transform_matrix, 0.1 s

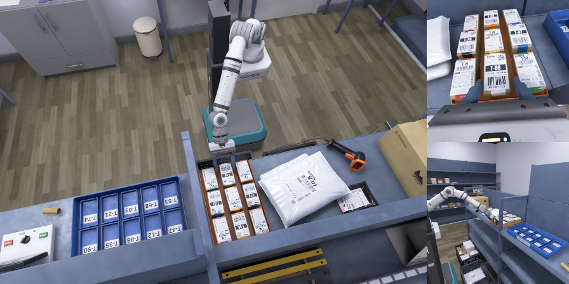R -284 -716 58, -2 -71 -70, -100 3 0, 68. Base. Camera -420 -1136 1112, 9 47 -88, 98 -22 -1
matrix: -0.021 -1.000 -0.019 -0.284 -0.702 0.029 -0.712 -0.716 0.712 -0.002 -0.702 0.058; gripper: 0.068
base: 0.000 0.000 0.000

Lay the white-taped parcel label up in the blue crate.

matrix: -0.022 -1.000 -0.020 -0.284 -0.701 0.029 -0.712 -0.722 0.713 -0.002 -0.702 0.046
